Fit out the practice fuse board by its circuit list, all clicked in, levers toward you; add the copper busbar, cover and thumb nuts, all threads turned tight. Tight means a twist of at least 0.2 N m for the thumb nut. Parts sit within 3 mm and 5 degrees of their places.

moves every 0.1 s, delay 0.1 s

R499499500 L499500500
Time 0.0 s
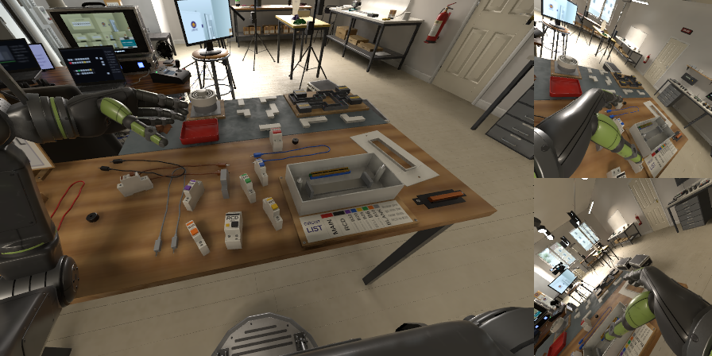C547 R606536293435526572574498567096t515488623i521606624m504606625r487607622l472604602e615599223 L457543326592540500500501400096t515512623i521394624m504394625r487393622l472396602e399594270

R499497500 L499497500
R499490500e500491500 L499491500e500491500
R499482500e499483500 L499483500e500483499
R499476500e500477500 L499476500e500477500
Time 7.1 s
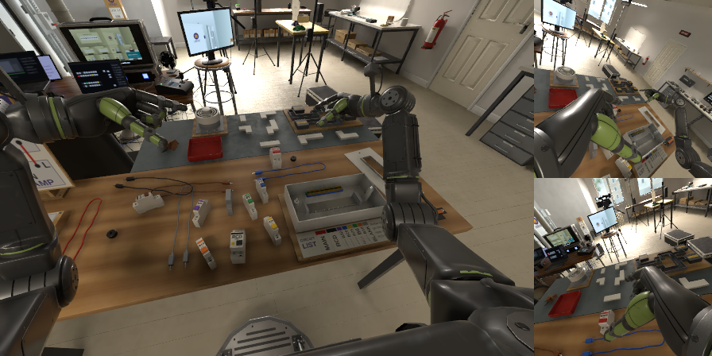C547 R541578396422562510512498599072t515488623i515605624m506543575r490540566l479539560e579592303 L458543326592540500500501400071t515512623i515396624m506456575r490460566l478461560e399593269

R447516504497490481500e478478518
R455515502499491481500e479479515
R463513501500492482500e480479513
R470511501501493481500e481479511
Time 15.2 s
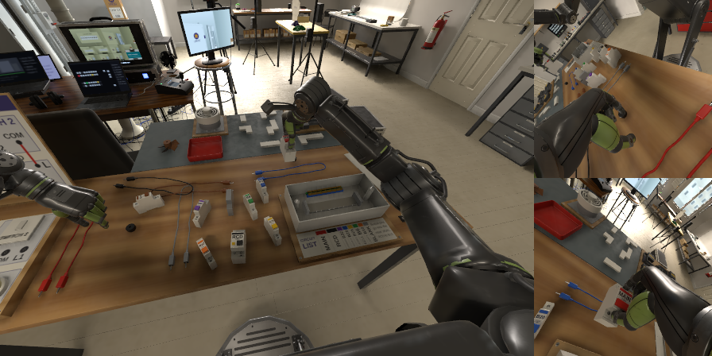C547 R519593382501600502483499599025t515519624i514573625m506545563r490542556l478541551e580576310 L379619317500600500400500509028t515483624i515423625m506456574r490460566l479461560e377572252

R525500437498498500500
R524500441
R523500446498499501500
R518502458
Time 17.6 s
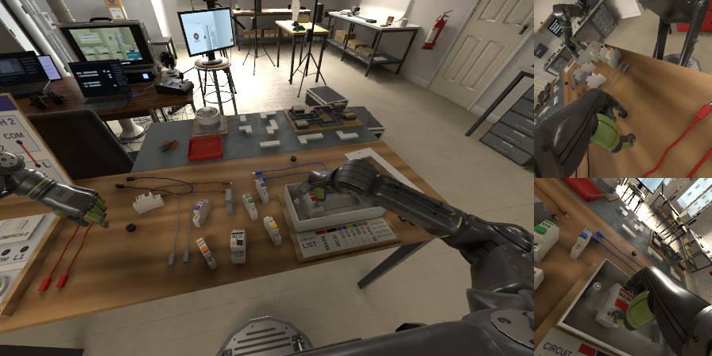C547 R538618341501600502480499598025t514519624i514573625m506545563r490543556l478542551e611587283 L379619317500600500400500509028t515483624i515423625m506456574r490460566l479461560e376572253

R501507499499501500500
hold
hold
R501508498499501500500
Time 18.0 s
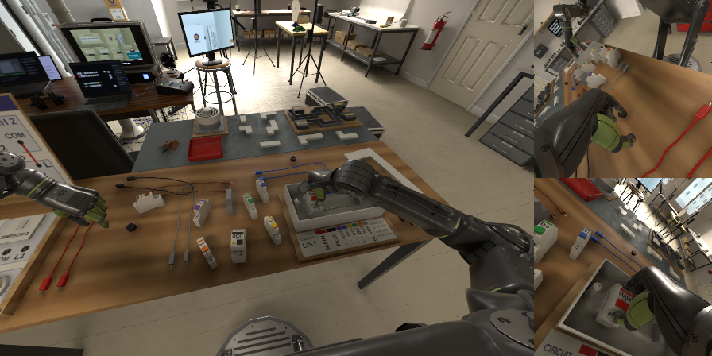C547 R539618341501600502481498598025t514519624i514573625m506545563r490543556l478542551e611587283 L379619317500600500400500509028t515483624i515423625m506456574r490460566l479461560e377572253

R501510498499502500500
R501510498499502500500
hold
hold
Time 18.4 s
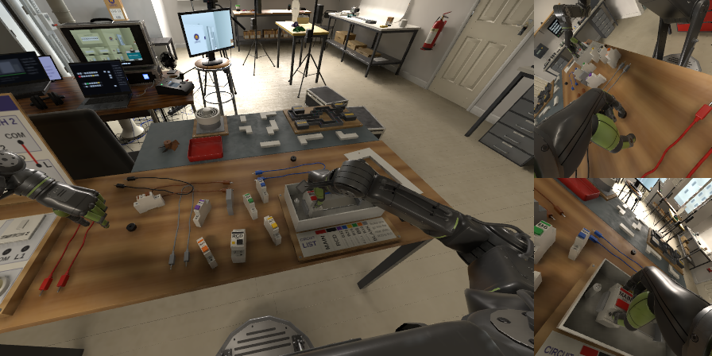C547 R538618342500600502483498599025t513519624i514573625m506545563r490543556l478542551e610588284 L379619317500600500400500510028t515483624i515423625m506456574r490460566l479461560e377572254

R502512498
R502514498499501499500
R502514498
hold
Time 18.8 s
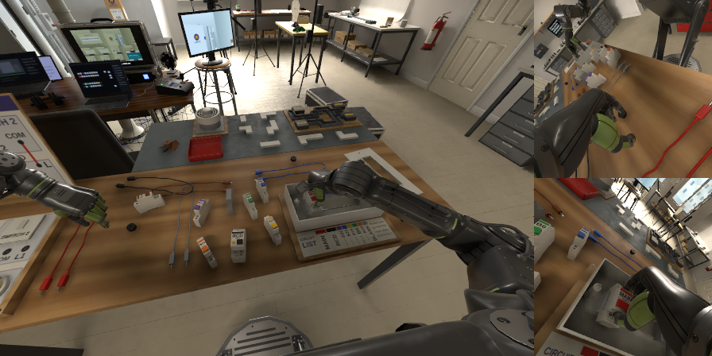C547 R538619342501600503484498599025t513519624i514572625m506545563r490543556l478542551e610588284 L379619317500600500400500510028t515483624i515423625m506456574r490460566l479461560e377572254

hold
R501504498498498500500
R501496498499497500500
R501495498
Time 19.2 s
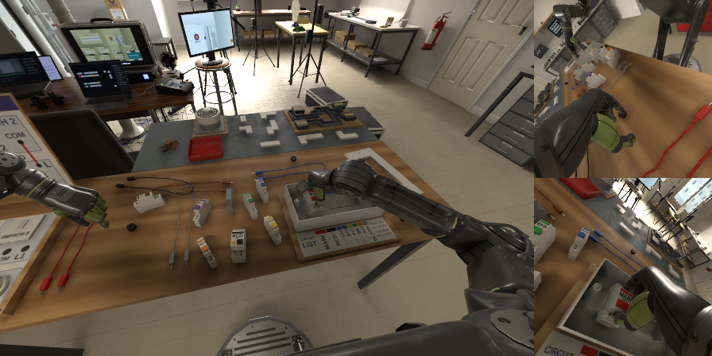C547 R538618341501600501483499598025t513519624i514573625m506545563r490543556l478542551e610588283 L379619317500600500400500509028t515483624i515423625m506456574r490460566l479461560e377572253

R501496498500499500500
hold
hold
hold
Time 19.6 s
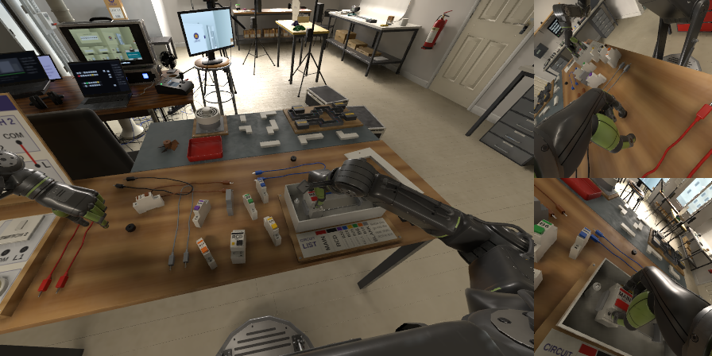C547 R538618340501600501481499598025t514519624i514573625m506545563r490543556l478542551e610587283 L379619317500600500400500510028t515483624i515423625m506456574r490460566l479461560e376572252

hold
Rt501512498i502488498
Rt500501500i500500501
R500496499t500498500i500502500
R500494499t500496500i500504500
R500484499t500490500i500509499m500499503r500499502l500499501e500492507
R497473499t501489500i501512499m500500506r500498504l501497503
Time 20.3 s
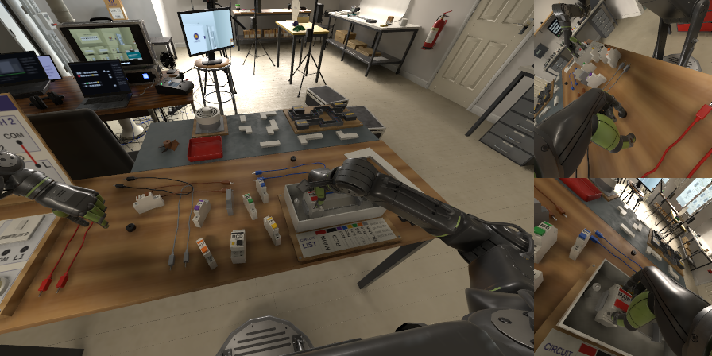C547 R538617340501600501481499598028t514517625i514576626m506545563r490543556l478542551e610587283 L379619317500600500400500509028t515483624i515423625m506456574r490460566l479461560e376572252

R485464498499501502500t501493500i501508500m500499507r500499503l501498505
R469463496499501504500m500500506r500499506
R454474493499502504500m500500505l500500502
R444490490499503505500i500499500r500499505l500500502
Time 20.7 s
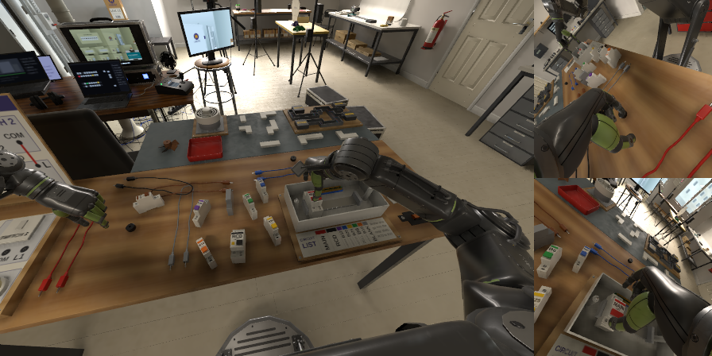C547 R531603340498600501482499598043t515507625i515587626m506544570r490541561l479539555e604584292 L379619317500600500400500510028t515483624i515423625m506456574r490460566l479461560e376572253

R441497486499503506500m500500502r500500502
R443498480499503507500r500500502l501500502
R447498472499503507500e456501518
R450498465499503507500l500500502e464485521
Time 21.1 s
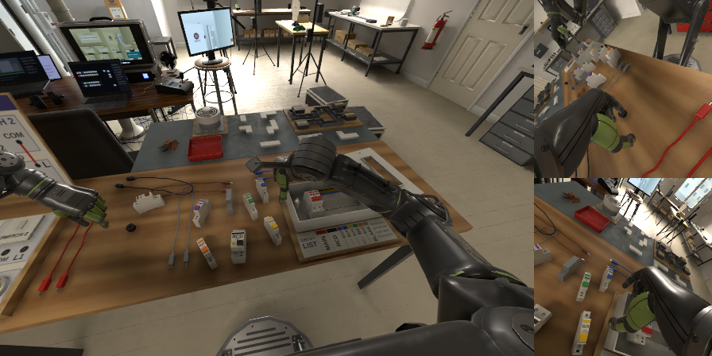C547 R510600335491600499486499599043t515507625i515586626m506544574r490540565l478539557e582590303 L379619317500600500400500510028t515483624i515423625m506456574r490460566l479461560e377572252

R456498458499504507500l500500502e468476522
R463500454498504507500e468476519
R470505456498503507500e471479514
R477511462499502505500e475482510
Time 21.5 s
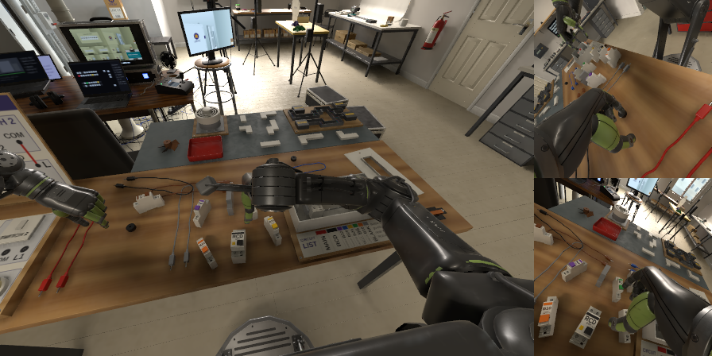C547 R488600320481598499491499600043t515507625i515586626m506544574r490540566l478539559e567582312 L379619317500600500400500509028t515483624i515423625m506456574r490460566l479461560e377572252

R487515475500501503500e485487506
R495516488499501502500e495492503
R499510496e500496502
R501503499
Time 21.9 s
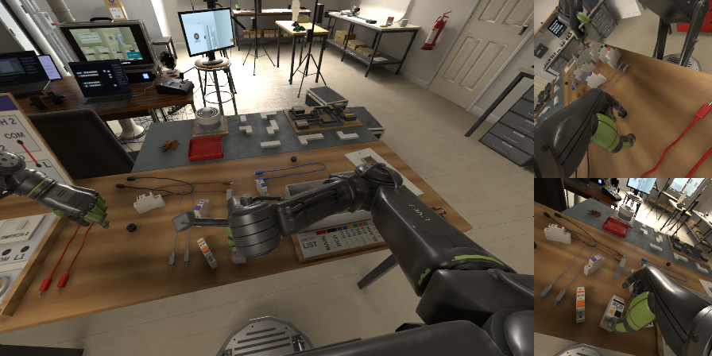C547 R479607306475597499494500600043t515507625i515586626m506544574r490540566l479539560e560576315 L379619317500600500400500509028t515483624i515423625m506456574r490460566l479461560e377572253

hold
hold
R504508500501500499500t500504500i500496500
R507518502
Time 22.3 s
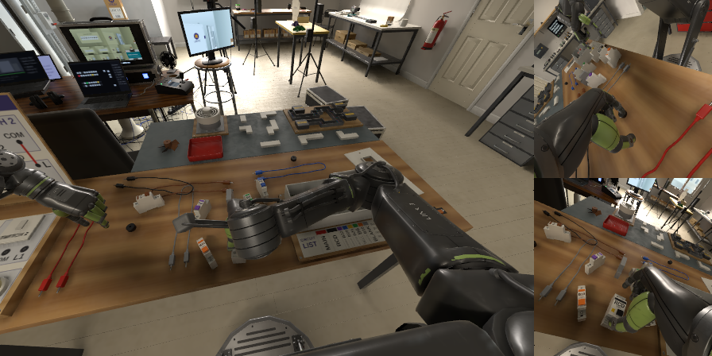C547 R479608306474597498494500600043t515507625i515586626m506544574r490540566l479539560e560576315 L379619317500600500400500510028t515483624i515423625m506456574r490460566l479461560e377572252

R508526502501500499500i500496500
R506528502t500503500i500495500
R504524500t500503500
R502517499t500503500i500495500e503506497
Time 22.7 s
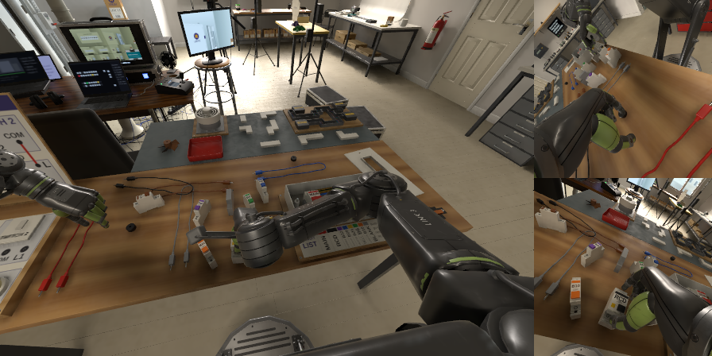C547 R481619307476597499494499600035t515511625i515580626m506544574r490540566l479539560e564581313 L379619317500600500400500509028t515483624i515423625m506456574r490460566l479461560e377572252

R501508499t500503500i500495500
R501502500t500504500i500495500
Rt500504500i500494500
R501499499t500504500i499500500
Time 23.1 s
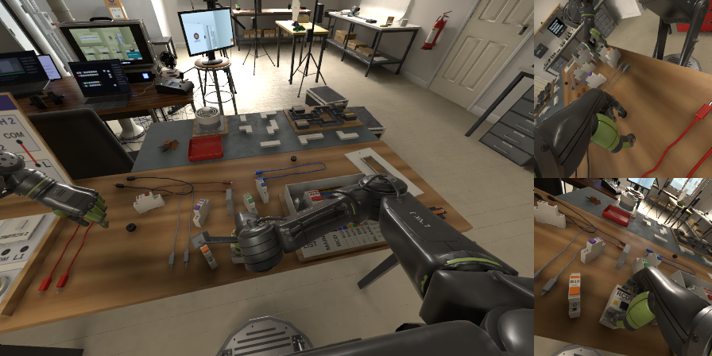C547 R482623307476597499494499600029t515515625i515575626m506544574r490540566l479539560e565582312 L379619317500600500400500509028t515483624i515423625m506456574r490460566l479461560e377572252

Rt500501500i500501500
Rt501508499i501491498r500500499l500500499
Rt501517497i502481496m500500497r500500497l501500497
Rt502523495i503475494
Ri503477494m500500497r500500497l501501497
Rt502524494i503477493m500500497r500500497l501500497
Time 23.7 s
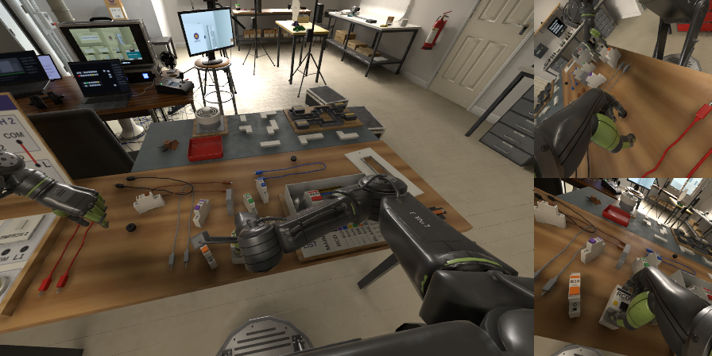C547 R481623307476597499494499600025t515518624i515572625m506544571r490540564l479539557e565582312 L379619317500600500400500510028t515483624i515423625m506456574r490460566l479461560e377572252

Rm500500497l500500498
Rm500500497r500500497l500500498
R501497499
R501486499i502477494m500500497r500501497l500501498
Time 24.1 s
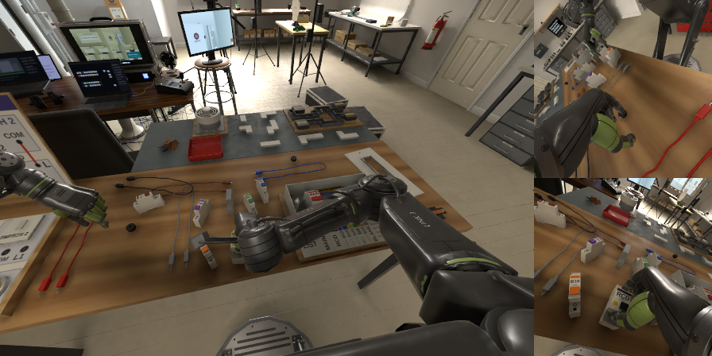C547 R481623307476597499494499600025t515518624i516572625m506544568r490540560l479539555e565582312 L379619317500600500400500510028t515483624i515423625m506456574r490460566l479461560e377572252

R501472499
R502458500e492476509
R503448502m500501498r500501498l500501498e495457515
R508447512501499500500e507443514
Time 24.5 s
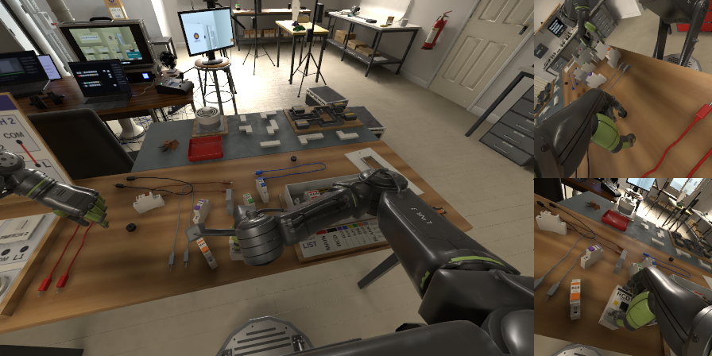C547 R481613307476597499494499600025t515518624i514572625m506544565r490541558l479540553e563577314 L379619317500600500400500510028t515483624i515423625m506456574r490460566l479461560e377572252

R515456525500498500500e527453506
R524473538i504476493m500500499r499501499e542475496
R530488546500498501500e549490488
R535496548500497501500e551502483
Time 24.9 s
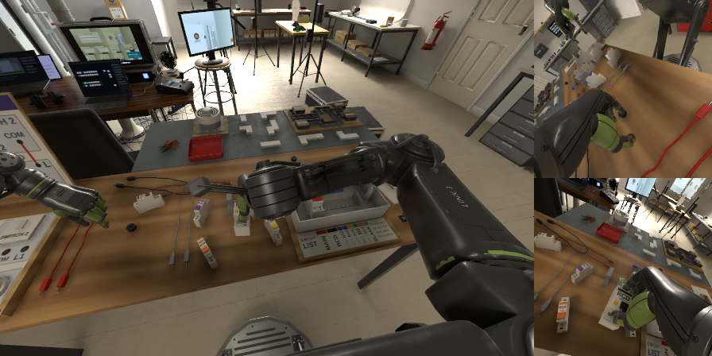C547 R487595317476597499493499600025t515518624i514572625m506545563r490542556l478541551e573559317 L379619317500600500400500509028t515483624i515423625m506456574r490460566l479461560e377572252

R540498545500497501500
R546500537500497500500
R550498530501497501500
R554498522500497501500
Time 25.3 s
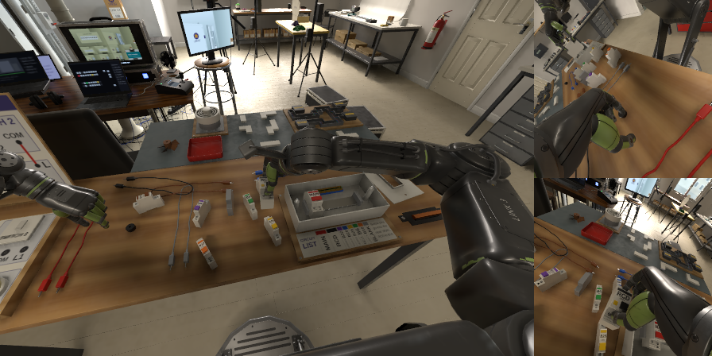C547 R503594336476597497488500599025t515518624i515572625m506545563r490542556l478541551e595560308 L379619317500600500400500509028t515483624i515423625m506456574r490460566l479461560e377572252

R558498515500497501500
R560498507501497500500e544491457
R559499501500497500500e539490455
R553499497e531491458
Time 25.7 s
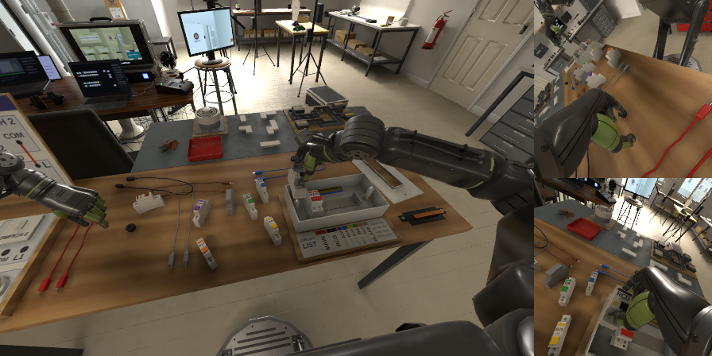C547 R524594343475597496484500599025t515518624i515572625m506545563r490542556l478541551e615558291 L379619317500600500400500509028t515483624i515423625m506456574r490460566l479461560e376572252

R545501496500498500500
R532503497
R520504498
R510503499
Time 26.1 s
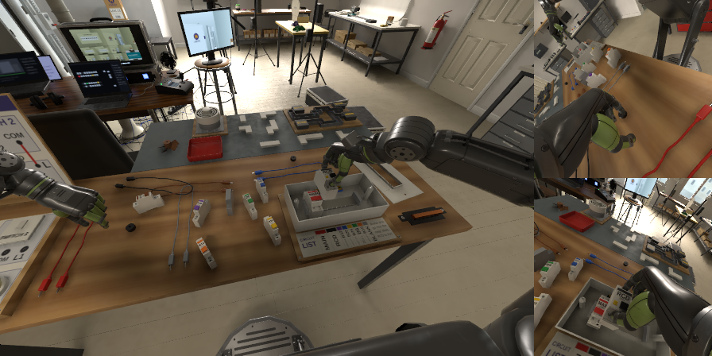C547 R546595343475597496481499598025t515518624i515572625m506545563r490542556l478541551e625555276 L379619317500600500400500509028t515483624i515423625m506456574r490460566l479461560e376572253

hold
Rt500523495r500501500
R500498499
hold
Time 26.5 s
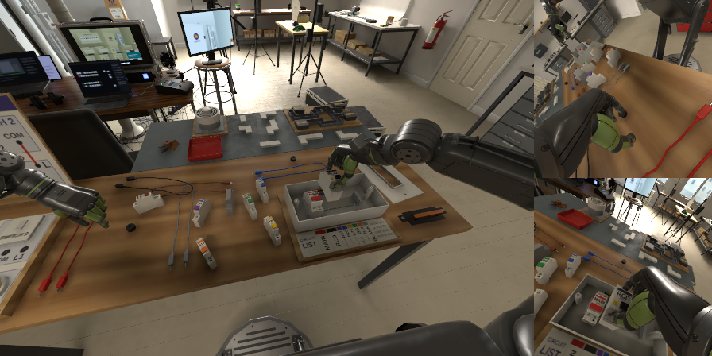C547 R549596343475597495481500598025t515518624i515572625m506545563r490542556l478541551e627554273 L379619317500600500400500510028t515483624i515423625m506456574r490460566l479461560e376572253

hold
R500498499
Rt503524494
hold
hold
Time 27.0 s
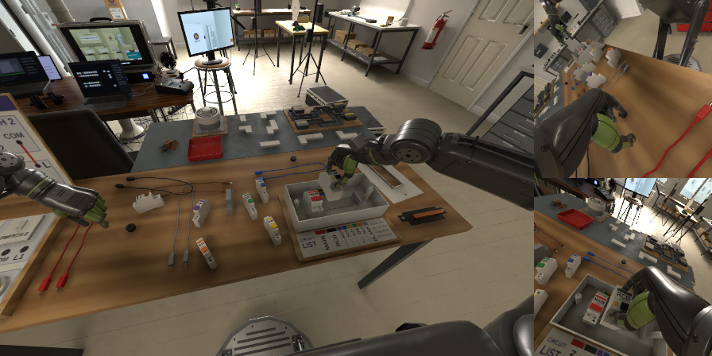C547 R549596343475597495481500598025t513518624i515572625m506545563r490543556l478541551e627554273 L379619317500600500400500510028t515483624i515423625m506456574r490460566l479461560e376572253

R499506499
R499515500500501500500
R500524500500502500500
R500528499
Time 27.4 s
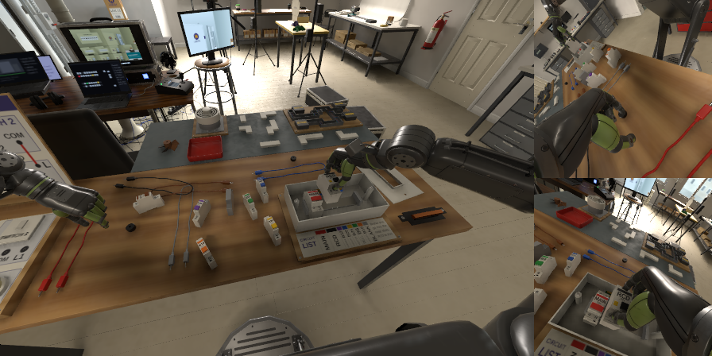C547 R548599343475597496481500598025t514518624i515572625m506545563r490543556l478541551e626555274 L379619317500600500400500509028t515483624i515423625m506456574r490460566l479461560e376572253

R500526499
R499521499
R498517498
R496515498
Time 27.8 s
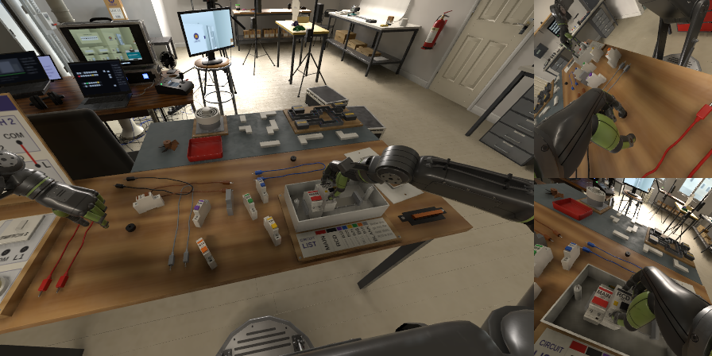C547 R548612343475597496482500598025t514518624i515572625m506545563r490543556l478541551e626558274 L379619317500600500400500510028t515483624i515423625m506456574r490460566l479461560e376572253

R497513498
R497512498t504523495
R498509498500499500500
R498507498
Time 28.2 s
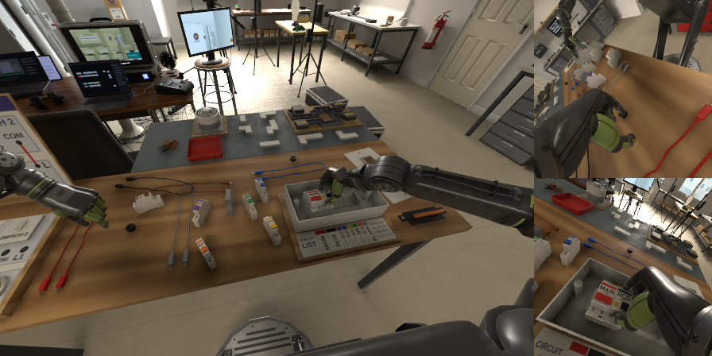C547 R547618343475597496482500598025t513518624i515572625m506545563r490543556l478541551e625560275 L379619317500600500400500510028t515483624i515423625m506456574r490460566l479461560e376572253

R498507498500498500500
R498510498
R498512498499498500500
R498514498
